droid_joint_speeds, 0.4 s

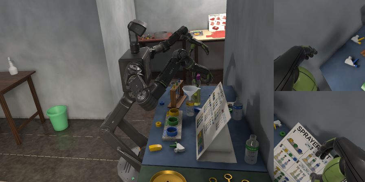R joints 71 66 -37 119 76 -89 32, 454 -281 1114, 9 3 -100, 97 23 10, 40, tips 15 19 124, 23 74 125, 7 75 125, -10 41 66, -21 39 60. L joints 74 69 -42 119 77 -87 33, 453 286 1117, 10 -2 -99, -97 22 -10, 96, tips 15 21 118, 21 -115 119, 4 -115 120, -13 -116 116, -28 -111 97. Torso joints 403. Base. Camera 392 -1496 1642, -23 88 -41, 97 20 -11

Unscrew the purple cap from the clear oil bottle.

[0.13, -0.48, -0.11, -0.20, 0.00, -0.03, -0.10, 0.58, 0.000, 0.000, 0.000, 0.000, 0.000, 0.000, 0.000, 0.000, 0.000, 0.000, 0.000, 0.000, 0.000, 0.000, 0.000, 0.00, 0.00, 0.00, 0.00, 0.00, 0.00, 0.00, 0.00, 0.000, 0.000, 0.000, 0.000, 0.000, 0.000, 0.000, 0.000, 0.000, 0.000, 0.000, 0.000, 0.000, 0.000, 0.000, 0.000, 0.000, 0.000, 0.000]
